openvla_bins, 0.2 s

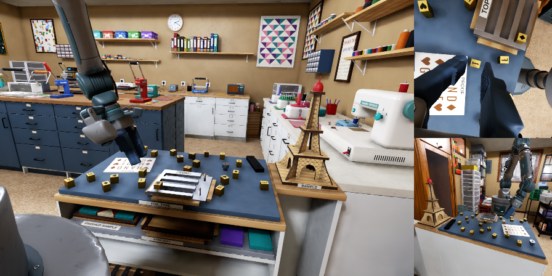R -219 67 650, 38 90 22, -15 30 -94, 31. Base. Camera 340, 3 -95 -30

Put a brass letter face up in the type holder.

132 121 125 131 148 155 87 128 128 128
